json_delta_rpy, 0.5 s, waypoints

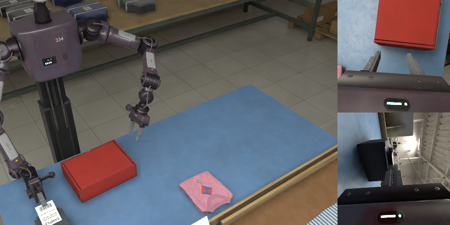R 584 -302 91, 100 -1 0, 0 0 100, 0. L 500 199 181, 13 -46 -88, -99 -6 -12, 61. Base. Camera 1748 -429 1350, -67 45 -60, 56 83 -1

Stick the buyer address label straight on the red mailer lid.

{"right": {"position": {"x": -28.2, "y": 14.1, "z": 46.1}, "rotation": {"roll": 0.0, "pitch": -0.1, "yaw": 0.0}, "grip": 0.04}, "left": {"position": {"x": -0.1, "y": 0.2, "z": 0.1}}, "base": {"forward": 0.0, "left": 0.2, "turn_left": 0.0}}
